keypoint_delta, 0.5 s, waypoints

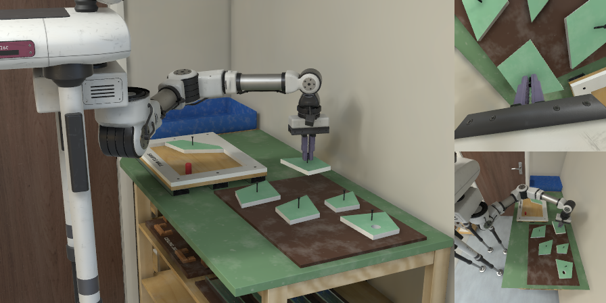R 234 626 1875, 0 100 1, -99 1 -15, 6. Base. Camera 729, 0 31 95, 100 1 0

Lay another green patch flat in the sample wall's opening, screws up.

R415479536490499509511499490
